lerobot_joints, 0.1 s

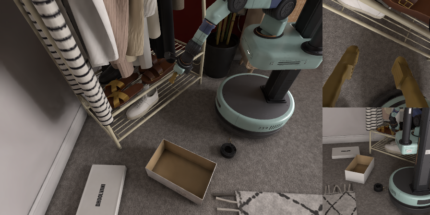R joints -22 66 80 -50 32 96, 462 63 405, 34 -31 -89, -54 -84 8, 52. Torso joints 330. Camera 436 767 988, 11 -64 -76, -99 -7 -9
{"j1.pos": -21.9, "j2.pos": 65.6, "j3.pos": 79.6, "j4.pos": -50.3, "j5.pos": 32.3, "j6.pos": 96.2, "grip.pos": 52, "t1.pos": 330.0}

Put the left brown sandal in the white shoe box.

{"j1.pos": -16.6, "j2.pos": 72.6, "j3.pos": 72.4, "j4.pos": -63.0, "j5.pos": 32.2, "j6.pos": 108.6, "grip.pos": 52, "t1.pos": 330.0}
